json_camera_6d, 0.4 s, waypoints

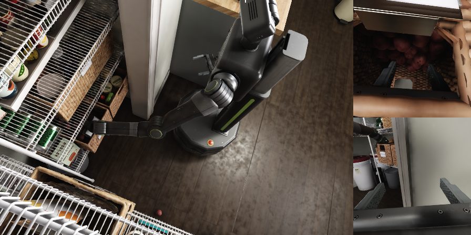R 137 -342 1564, -96 24 -14, -27 -93 27, 110. L -542 44 1342, -77 -4 64, -34 87 -36, 62. Camera 1930, 13 -34 -93
{"right": {"position": [0.137, -0.342, 1.564], "rotation": [0.067, -0.294, -0.954, -0.271, -0.925, 0.266], "gripper": 0.110}, "left": {"position": [-0.542, 0.044, 1.342], "rotation": [0.542, 0.497, 0.677, -0.345, 0.867, -0.360], "gripper": 0.062}}

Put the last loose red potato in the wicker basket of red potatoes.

{"right": {"position": [0.137, -0.343, 1.563], "rotation": [0.068, -0.294, -0.953, -0.271, -0.925, 0.266], "gripper": 0.110}, "left": {"position": [-0.527, 0.044, 1.329], "rotation": [0.543, 0.497, 0.678, -0.344, 0.867, -0.360], "gripper": 0.062}}
